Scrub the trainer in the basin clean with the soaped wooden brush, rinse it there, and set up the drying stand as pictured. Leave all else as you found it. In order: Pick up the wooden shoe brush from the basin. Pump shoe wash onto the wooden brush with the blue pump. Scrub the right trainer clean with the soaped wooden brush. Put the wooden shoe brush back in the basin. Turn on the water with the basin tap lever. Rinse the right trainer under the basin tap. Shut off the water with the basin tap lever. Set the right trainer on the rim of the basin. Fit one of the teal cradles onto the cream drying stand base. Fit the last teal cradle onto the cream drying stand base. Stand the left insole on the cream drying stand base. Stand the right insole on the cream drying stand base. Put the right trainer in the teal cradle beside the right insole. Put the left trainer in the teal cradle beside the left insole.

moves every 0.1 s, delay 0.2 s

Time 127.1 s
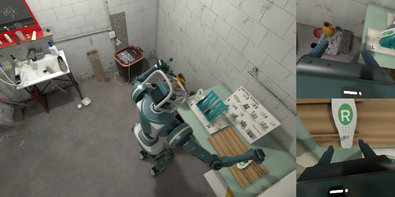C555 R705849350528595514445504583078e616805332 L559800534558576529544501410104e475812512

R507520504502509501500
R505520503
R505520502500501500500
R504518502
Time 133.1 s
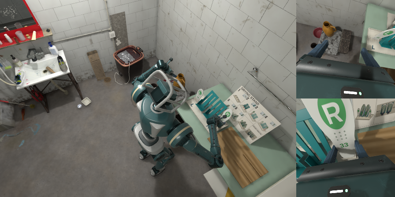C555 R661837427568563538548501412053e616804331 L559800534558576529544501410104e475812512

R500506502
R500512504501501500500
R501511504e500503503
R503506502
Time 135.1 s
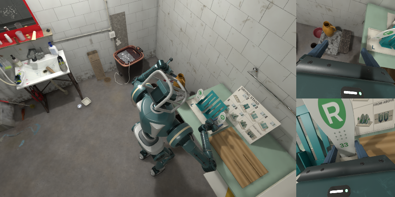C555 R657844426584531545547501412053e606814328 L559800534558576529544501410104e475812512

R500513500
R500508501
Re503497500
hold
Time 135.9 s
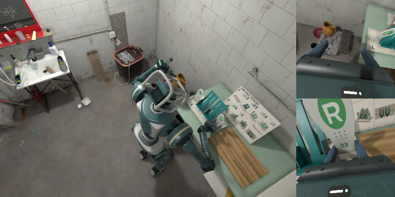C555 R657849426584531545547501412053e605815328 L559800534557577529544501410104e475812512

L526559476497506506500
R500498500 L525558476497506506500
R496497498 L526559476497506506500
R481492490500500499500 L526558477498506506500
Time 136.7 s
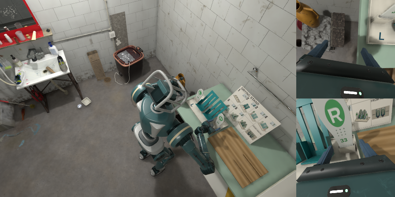C555 R647844420584532544547497412090e603813322 L581849514545588514528500404104e486826499

R512470489469494492500 L500499501500500500500
R519468490466493492500
R519469491466492493500 L500500500
R517470492466491494500
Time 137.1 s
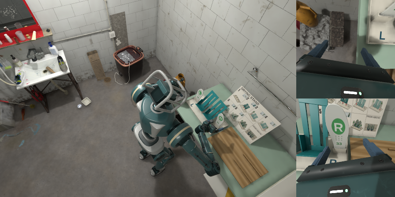C555 R650832415584540536552458426104e610803320 L581850514545588513528500404104e486826499

R515471493466489494500
R514473493466487495500
R512474494466486497500
R510476495467485498500
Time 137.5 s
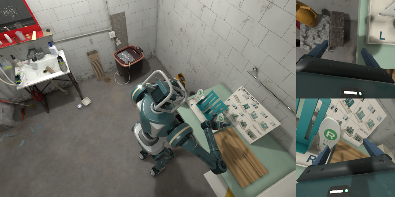C555 R656821412583547529555428458104e615796321 L581850514545588513528500404104e486826499

R509479496468483498500
R508482496469482498500
R507483497470480499500
R505484499471479500500e506481501
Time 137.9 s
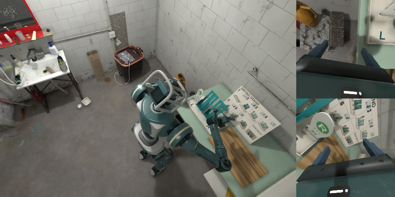C555 R660811410579556524556418510104e620787322 L581850514545588513528500404104e486826499

R504486500471478499500
R502488500472476499500
R501490500474475500500
R500491501475474500500
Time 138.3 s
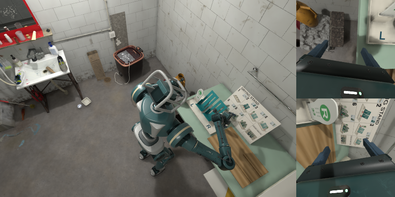C555 R662805410573565522543432559104e622779323 L581850514545588513528500404104e486826499

R500493502476473500500
R498493503477471499500
R497494503478471499500
R496494503480470498500
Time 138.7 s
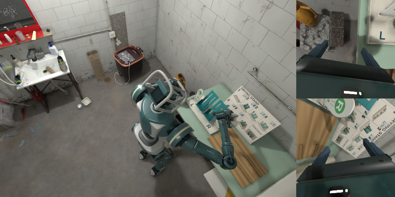C555 R662801410563574524508463592104e623774323 L581850514545588513528500404104e486826499

R496495504481469498500
R496496503481469498500
R496496503482471498500
R497497502489482499500
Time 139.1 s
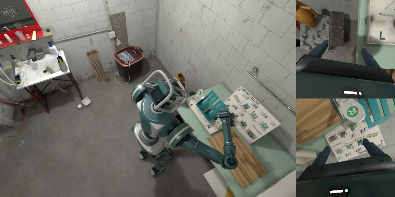C555 R660799411555579528470487595104e623772323 L581850514545588513528500404104e486826499

R499499501496493500500
hold
hold
hold
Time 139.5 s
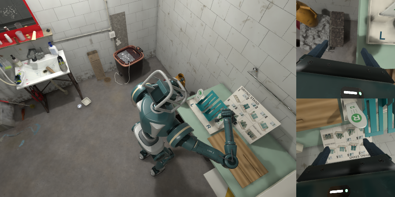C555 R659798412550582529450500587104e624770323 L581850514545588513528500404104e486826499

B499501502
B498503507
B496507514
B494511522
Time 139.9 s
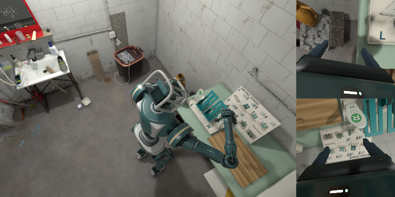C555 R659798413549582529450500586104e624770323 L580850515545588514529500404104e485826499

B491514530
B489517537
B486520544
B484524551
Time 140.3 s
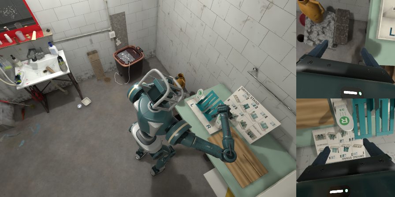C555 R651798428547582533443499582104e623770336 L564850523544588517537500407104e470826499

B482526557
B481529562
B479530567
B478532572
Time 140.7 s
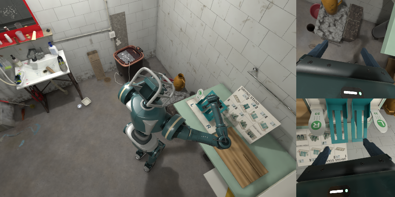C555 R632798454541582540430500571104e619770359 L530850534540588524551500414104e442826495

B476534576
B475536579
B474537582
B473538584
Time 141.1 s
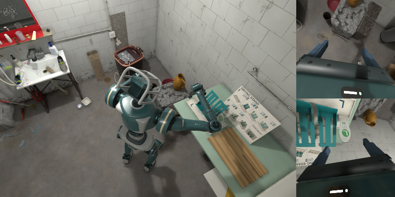C555 R604798481532582547418500557104e612770381 L490850539535588531567500425104e415826486

B473538585
B473538585
B473538585
B473537583
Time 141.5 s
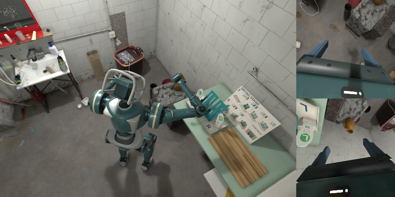C555 R556798509518582554405500532104e589770419 L430850534525588540585500447104e369826459

B474537582
B475536579
B476534576
B477532572
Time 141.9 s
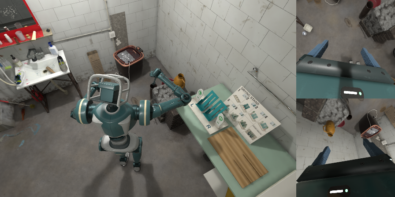C555 R516798521506582557401500511104e570770437 L387850518516588544594500466104e346826436

B479530568
B480529563
B482526557
B484524551
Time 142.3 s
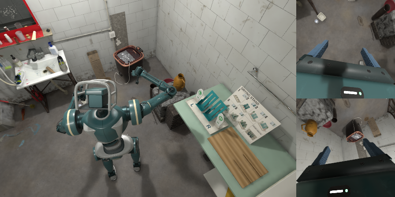C555 R470798524493582557401500488104e538770456 L345850491505588547599500488104e322826397

B487520544
B489517538
B491514530
B493511523
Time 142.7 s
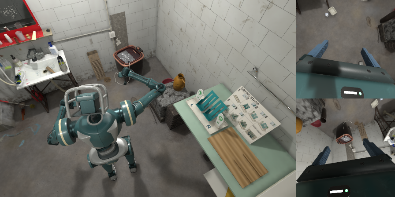C555 R443798520485582556403500475104e520770463 L324850472499588547600500502104e314826375

B496507515
B498503508
B501502502
B506502500
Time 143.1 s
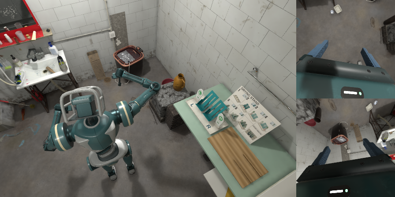C555 R433798518482582555405500470104e513770465 L317850464497588547600500507104e312826367

B511505501
B516507502
B521510503
B527511503
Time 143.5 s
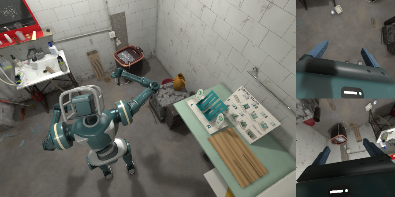C555 R430798521482582555405500470104e509770468 L314850466496588547600500507104e309826370

B532513504
B536515504
B540518505
B544520505
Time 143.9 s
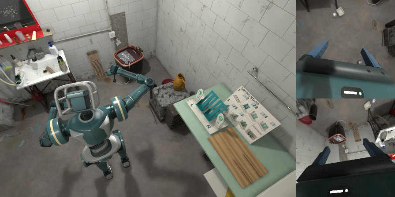C555 R418798531482582554405499469104e498770478 L302850475496588547600500508104e299826378

B548521506
B552522506
B556524507
B559526507
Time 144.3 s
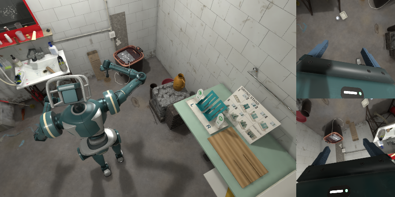C555 R399798546481582554406500467104e480770494 L285850488495588547599500510104e282826391

B561527508
B563527508
B565528508
B568529507
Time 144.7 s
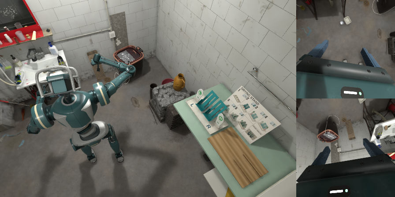C555 R375798564479582554406500465104e457770515 L261850504494588547599500512104e261826407

B569530508
B570530508
B570531509
B570531508
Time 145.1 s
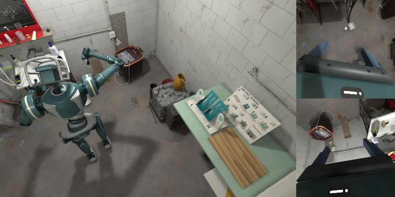C555 R350798582478582553407500463104e437770531 L238850519493588546599500514104e243826420

B570530508
B569530508
B568530509
B567529508
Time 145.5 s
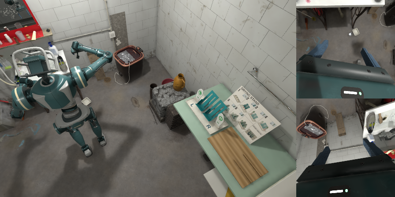C555 R321798602477582553408500461104e409770554 L211850537492588546599500517104e218826438

B565528508
B563527507
B560526507
B557525507
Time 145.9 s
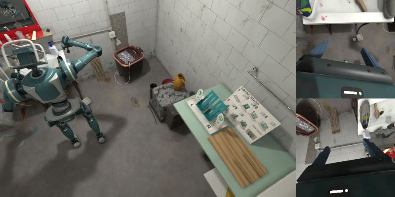C555 R293798621476582552409500459104e382770574 L184850552491588546598500519104e194826454

B554523507
B551522506
B547520505
B542519505
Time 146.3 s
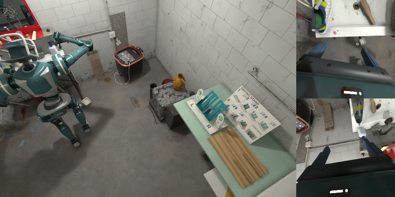C555 R267798637475582552410500457104e353770595 L159850567490588546598500521104e168826470

B538516505
B534514504
B529512503
B524511503
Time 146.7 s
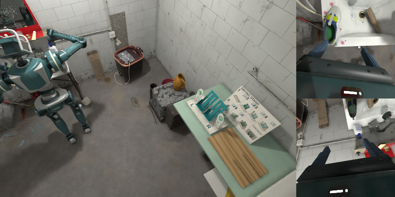C555 R251798646474582551410500455104e340770604 L145850574489588546597500522104e156826477

B519509502
B514506502
B509503501
hold
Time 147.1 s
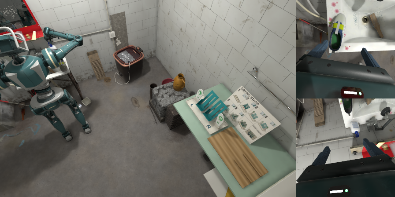C555 R241798653474582551411500455104e328770612 L135850580489588546597500523104e145826484

hold
hold
hold
hold
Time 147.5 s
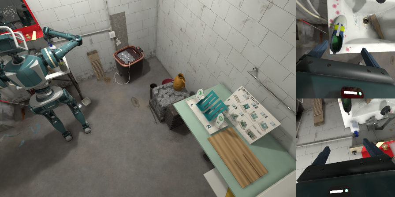C555 R240798653474582551411500455104e327770613 L134850580489588546597500523104e145826484

R497527497 L492514491
R494553494 L485528482
R492567492 L482535478500499500500
R492565492 L483531480
